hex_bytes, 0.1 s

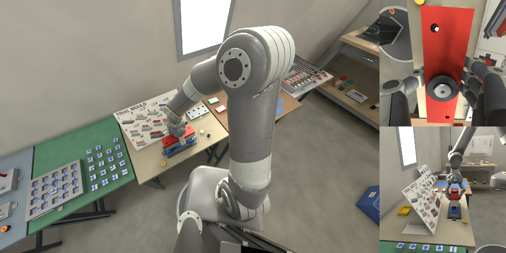R -72 731 361, -1 100 0, -50 -1 87, 52, tips 0 -38 175, 30 36 178, 0 36 178, -30 36 178. Base. Camera 859, 0 85 52, 100 0 0

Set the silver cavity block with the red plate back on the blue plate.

7F380385B800800800C29800800800800800800800800800800800800800800800
